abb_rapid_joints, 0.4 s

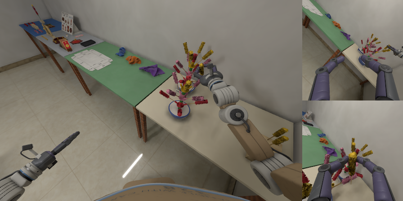R joints 15 24 -17 109 13 -39 87, 590 -325 426, 99 -6 -11, -1 -92 39, 14, tips 0 -16 145, 0 15 146. L joints -33 25 23 110 -40 16 157, 347 313 273, 83 -53 -16, -28 -65 71, 41, tips 0 29 146, 0 -29 147. Torso joints 637. Base. Head -6 49. Camera 91 -8 764, 66 -7 -75, -10 -99 0
T_ROB_R: MoveAbsJ [15.1,23.7,-16.6,108.9,13.3,-39.1,86.6], vmax, fine, tool0;
T_ROB_R: g_MoveTo 14.2;
T_ROB_R: Set_thumb [0.0,-15.7,144.9];
T_ROB_R: Set_index [0.0,15.1,145.6];
T_ROB_L: MoveAbsJ [-32.8,25.4,22.5,110.3,-39.7,16.1,157.2], vmax, fine, tool0;
T_ROB_L: g_MoveTo 41.4;
T_ROB_L: Set_thumb [0.0,29.3,146.4];
T_ROB_L: Set_index [0.0,-28.7,146.9];
Set_torso [637.3];
Set_base [0.0,0.0,0.0];
Set_head [-5.7,48.6];

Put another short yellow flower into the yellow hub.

T_ROB_R: MoveAbsJ [33.7,16.0,-23.5,98.5,4.3,-55.6,88.1], vmax, fine, tool0;
T_ROB_R: g_MoveTo 0.0;
T_ROB_R: Set_thumb [0.0,-9.2,142.5];
T_ROB_R: Set_index [0.0,5.3,141.4];
T_ROB_L: MoveAbsJ [-33.0,25.4,22.6,110.4,-39.8,16.1,157.3], vmax, fine, tool0;
T_ROB_L: g_MoveTo 41.0;
T_ROB_L: Set_index [0.0,-28.6,147.0];
Set_base [-0.2,0.0,0.0];
Set_head [-5.8,48.7];
